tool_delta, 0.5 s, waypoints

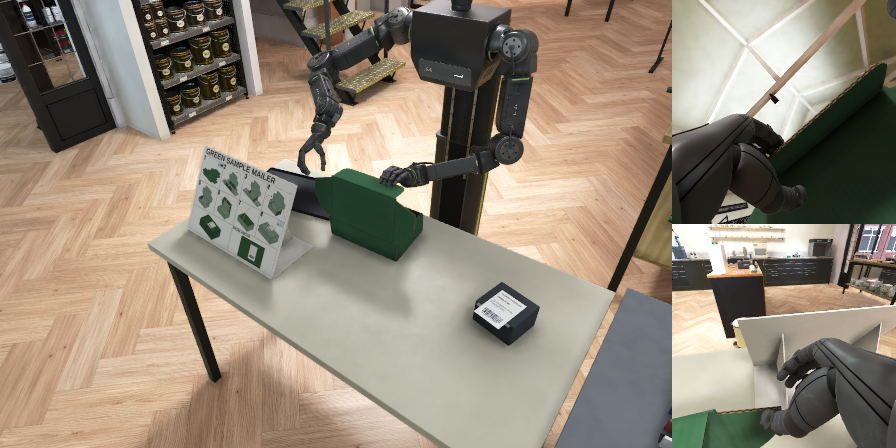R -102 788 1274, 22 77 -60, -94 0 -34, 35, tips 13 15 104, 18 63 105, 4 63 105, -11 64 102, -23 66 91. L 106 812 1191, -58 22 -78, 13 98 17, 40, tips 13 -16 104, 17 -68 105, 3 -68 105, -11 -67 102, -23 -66 92. Base. Camera 1023, -3 62 78, 100 5 0

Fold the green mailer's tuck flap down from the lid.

R500500501500500500499t500500500i500499500m500500500r500500500l500500500 L498476468468500500493t500500500i501507500m501507500r500505501l500500500 B500500500
